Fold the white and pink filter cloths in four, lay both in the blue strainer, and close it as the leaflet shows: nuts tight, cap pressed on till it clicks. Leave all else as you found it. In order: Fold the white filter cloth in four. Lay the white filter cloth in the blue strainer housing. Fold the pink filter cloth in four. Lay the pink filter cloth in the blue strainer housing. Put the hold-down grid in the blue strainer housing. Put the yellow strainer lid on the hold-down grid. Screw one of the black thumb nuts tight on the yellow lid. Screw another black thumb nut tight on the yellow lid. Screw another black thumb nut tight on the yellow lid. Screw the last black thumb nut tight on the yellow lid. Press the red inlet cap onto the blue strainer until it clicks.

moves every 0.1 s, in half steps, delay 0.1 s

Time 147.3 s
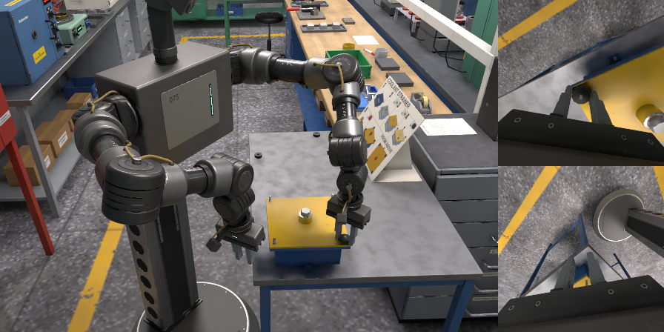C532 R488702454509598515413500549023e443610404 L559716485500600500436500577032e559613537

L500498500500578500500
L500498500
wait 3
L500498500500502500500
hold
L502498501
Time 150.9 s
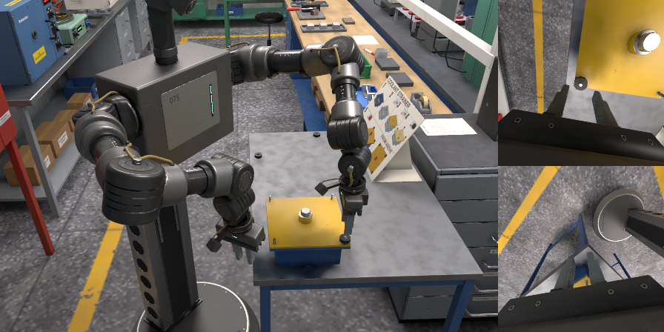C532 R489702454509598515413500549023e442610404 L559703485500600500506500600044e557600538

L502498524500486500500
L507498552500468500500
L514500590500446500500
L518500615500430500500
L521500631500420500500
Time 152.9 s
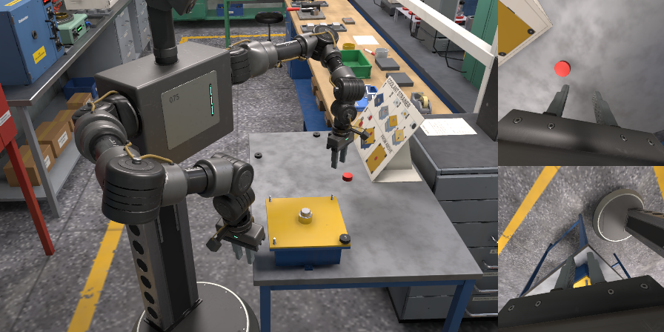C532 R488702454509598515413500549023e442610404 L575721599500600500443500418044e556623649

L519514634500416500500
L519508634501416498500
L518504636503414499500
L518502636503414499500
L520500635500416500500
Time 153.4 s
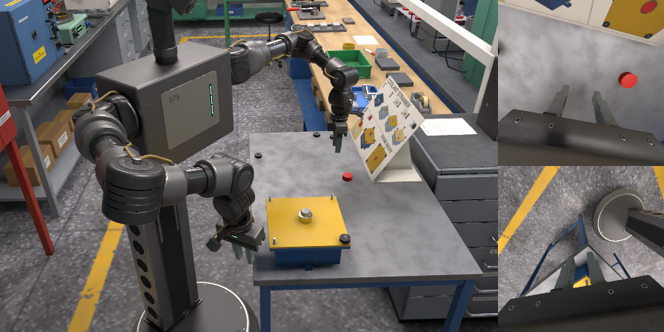C532 R488702454509598515413500549023e442610404 L580724634500600500515500401044e538626667

L519500634500416500500
L519504634500416500500
L518514632503416499500e483506509
L518530620503420499500e504510497
L516544603501426498500e521500487
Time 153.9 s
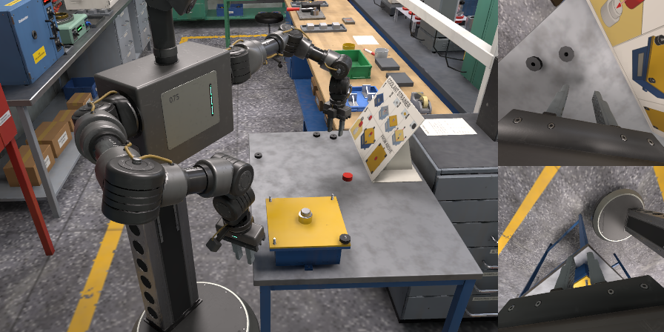C532 R488702454509598515413500549023e442609404 L584727667500600500578500437044e531627671

L513538579501444498500e529492482
L508526555503462499500
L507516525501482498500
L503512506
L500508500
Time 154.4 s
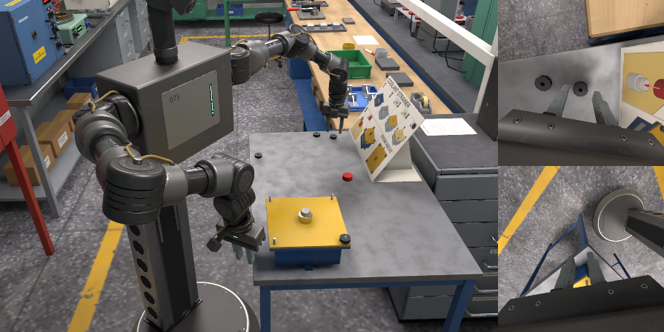C532 R489702454509598515413500549023e442610404 L586733680501600500593499464044e537627668

hold
hold
hold
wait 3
L501498498
hold
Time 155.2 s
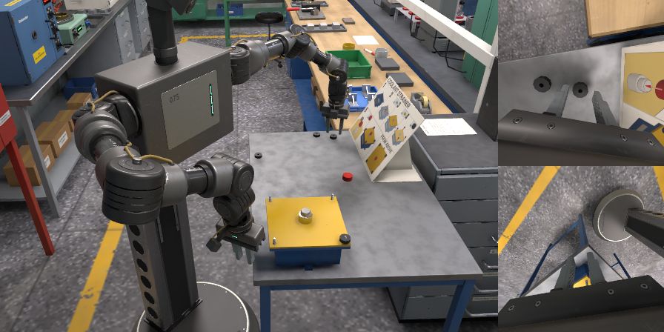C532 R489702454509598515413500549023e443609404 L586734679501600500593499463044e537627668

hold
hold
L497508496501486503500
L497516494501474503500
L498520495501480503500
L498520499500492500500
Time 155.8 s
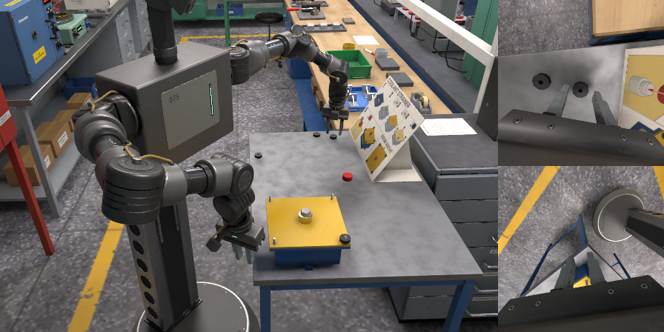C532 R488702454509598515413500549023e442609404 L586736678500600500596500474044e539627666

L497520501500498500500
L498518499
L498512499
hold
hold
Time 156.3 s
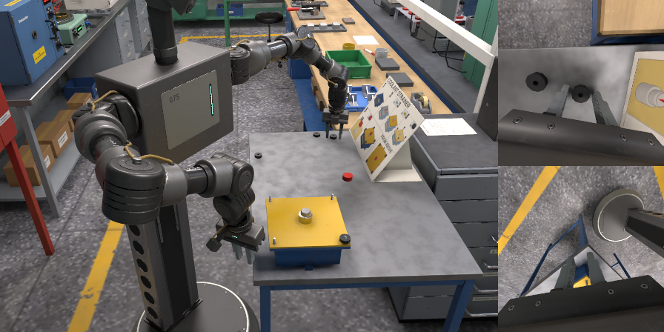C532 R489702454509598515413500549023e442609404 L586740678499600500597501475044e541628664

L500498500500500500476
hold
hold
hold
hold
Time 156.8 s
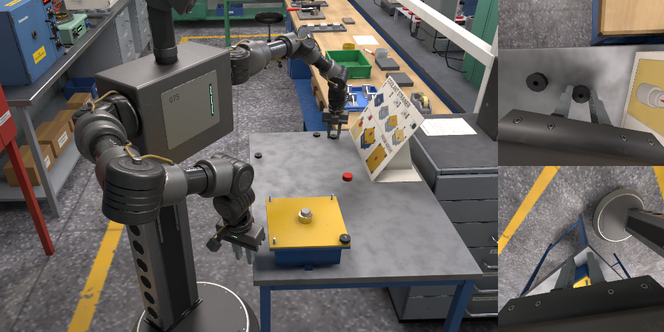C532 R489702454509598515413500549023e442609404 L586740678499600500597501475030e541628664

L500500500
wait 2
R484486488497500501500 L504484481
R465470473496500503500 L507468458500498500500
R436456455493500505500 L510444430500496500500e480484519
R413452438490500506500 L508430408500494500500
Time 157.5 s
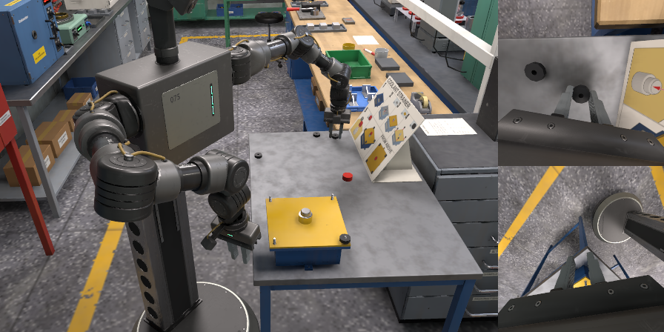C532 R482697449507599512413500549023e436605402 L588734671500600500597500477030e538626667

R395458425489500508500 L507434389500494500500
R388468418489500508500e384470478 L509452374500494500500
R393480421489500508500 L506476366499494502500
R406486431489500508500 L504492362499494502500
R428490448492500507500 L498502361499494502500
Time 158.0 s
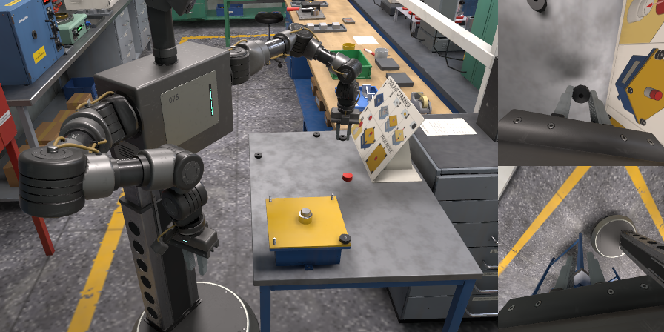C532 R456689431502600503413501549023e408599397 L589724640500600500598500482030e542625664

R452494464495500504500 L491502362
R474498481 L485500363500496500500
L482500361500494500500
L476500363499494502500
L473500364499494502500e561500420
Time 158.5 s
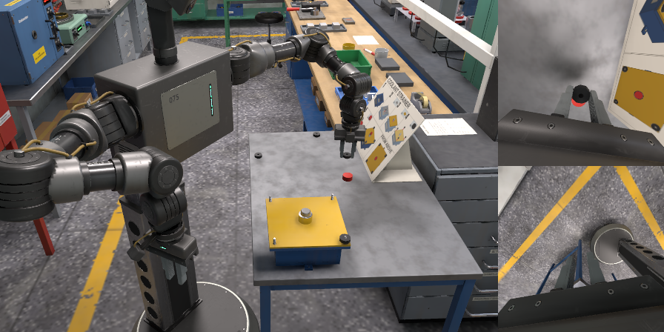C532 R450688426500600501413500549023e400600396 L585724605500600501599500487030e556626649

L467500367500494500500e558498413
L462496368498494499500e555498407
R498500499 L454488369499494502500e550494402
L456472374500494500500
L457444389500494500500
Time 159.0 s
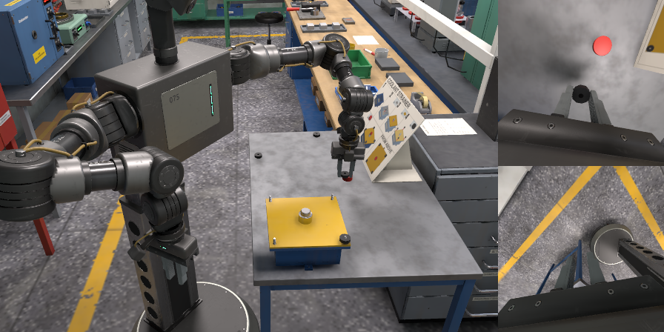C532 R450688426500600500413500549023e400600396 L575721571500600501600500492030e570625624

L458422399500494500500e528454417
L457416405499494502500e521436409
L452424402500494500500e518432402
L443452393500494500500e513452383
L434482385502494501500e507462364
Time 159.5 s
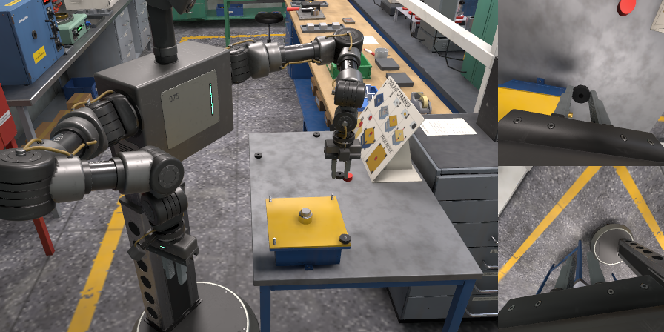C532 R449689426500600500413500549023e400600396 L564704546500600500600500497030e575612600

L430496380501494503500e498472357
L424500382499494502500e486486357
L419500388498494499500e478498364
L415498390498494499500e469502368
L413498394e460508372
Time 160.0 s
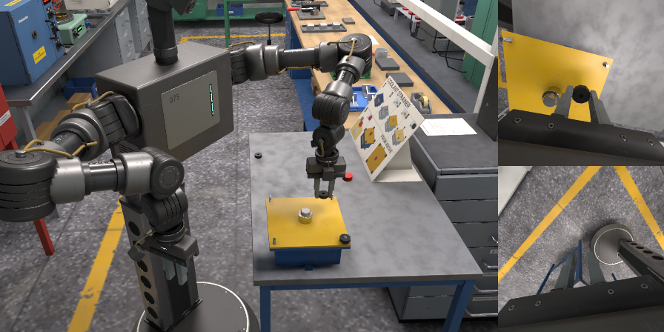C532 R450688426500600500413500549023e400600396 L544703516500600501600500503030e571609563

L409500396499496502500e449504375
L405500399499494502500e441506380
L401500403500494500500e436510386
L401498410498494499500e431506397
L409498421498494499500
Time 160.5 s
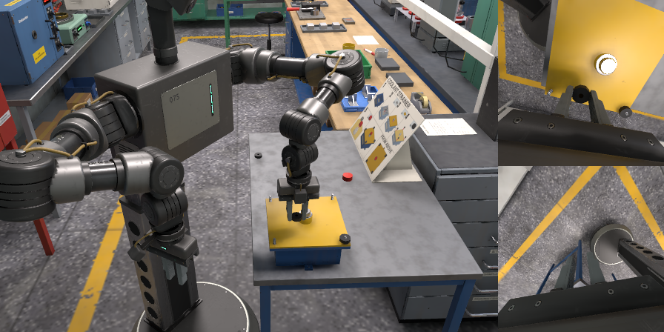C532 R450689426500600501413500549023e400600396 L520704491500600501600500507030e556610533

L429496442
L451498461e458492456
L477504480e476484477
L494508494e489486491
hold
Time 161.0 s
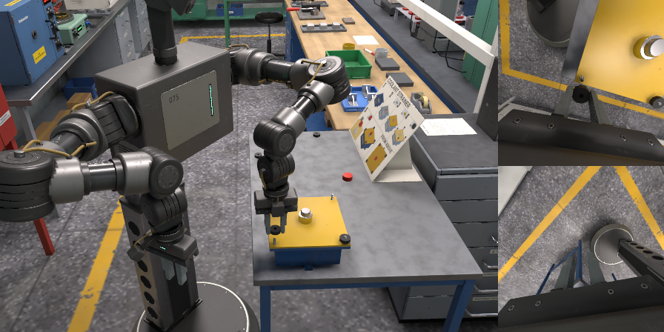C532 R449688426500600501413500549023e400600396 L509704482500600500600500509030e546609523

hold
hold
hold
L499510511500478500500
L498520520500458500500
L499524518500456500500
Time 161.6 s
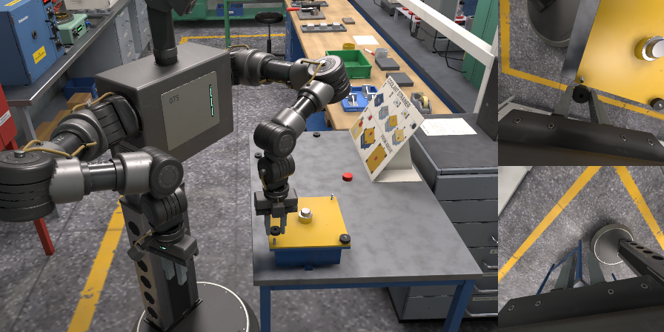C532 R449688426500600501413500549023e400600396 L509705483500600500598500519030e547611523

L501522507500464500500
L500520500500478500500
L500516500
L500512500
L500510500
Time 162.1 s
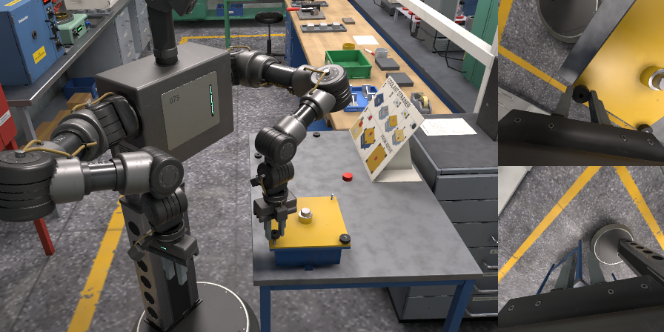C532 R449688426500600501413500549023e400600396 L509710484500600500592500539030e548616523

L500506500
hold
hold
L500510500
L500518500500508500500
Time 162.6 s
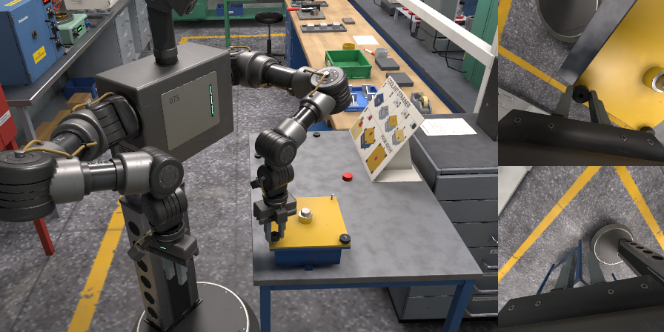C532 R449688426500600501413500549023e400600396 L509712484500600500592500539030e548617523

L499518502500550500500e494498494
L500510500500596500500e491480492
L500504500500622500500e489472491
L499500502500626500500
L499502502500628500500
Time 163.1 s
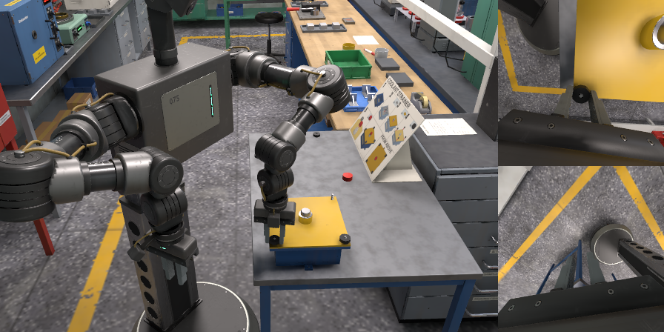C532 R449688426500600501413500549023e400600396 L509715484499600500593500464030e546614521

L499502502500628500500e484474488
L499502502500628500500
L499502502500628500500e484468491
L499502502500628500500
L499502502500628500500
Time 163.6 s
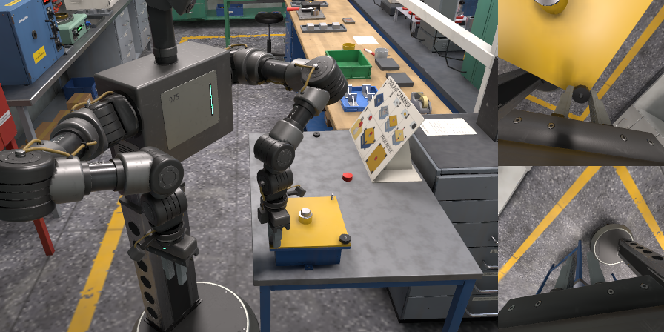C532 R449688426500600501413500549023e400600396 L509715484500600500508500400030e542607519

L499502502500630500500e495494497
L499502502499628502500
L500502500499628502500e503504502
L499502502500628500500e503502502
L499502502500630500500e507506504
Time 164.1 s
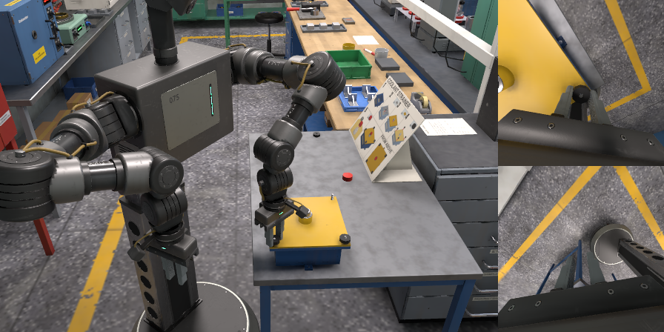C532 R449688426500600501413500549023e400600396 L509715484500600500413500450030e541605519

L499502502500628500500
L499502502501628503500e503500502
L499502502502628501500
L499502502500628500500e507506504
L499502502501628503500
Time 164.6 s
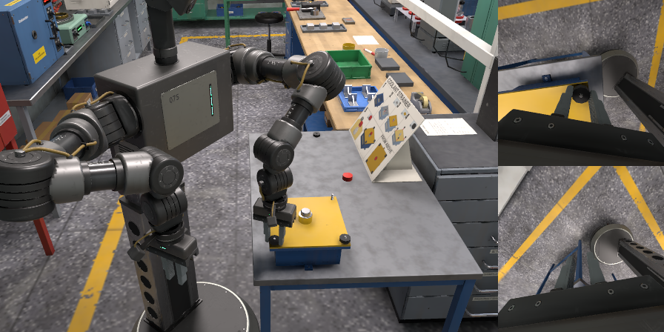C532 R449688426500600501413500549023e400600396 L509715484500600500417500556030e540605518

L499502502502630501500e506512501
L499502502500630500500
L499502502501626503500e505508503
L499502502502628501500
L499502502500630500500
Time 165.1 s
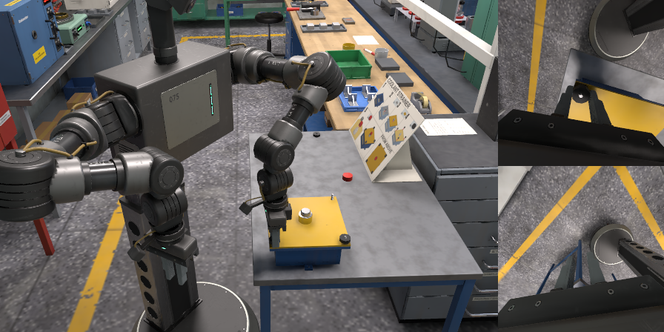C532 R449689426500600501413500549023e400600396 L509715484500600500515500599030e541605519

L499502502500620500500
L499502502502578501500
L499502502502532501500
hold
hold
